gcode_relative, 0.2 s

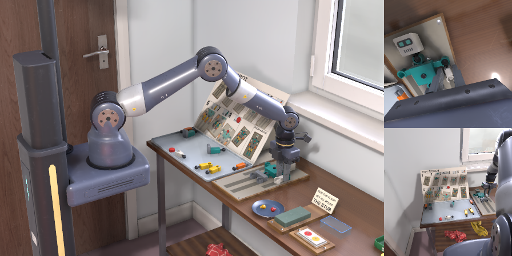R 613 -240 33, 0 1 -100, 1 -100 -1, 24. Base. Camera -629 -1614 1032, 48 77 -41, 85 -53 0

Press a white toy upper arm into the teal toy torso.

G91 G1 X-0.1 Y0.1 Z0.6 A0.0 B0.0 C0.0 S25.8
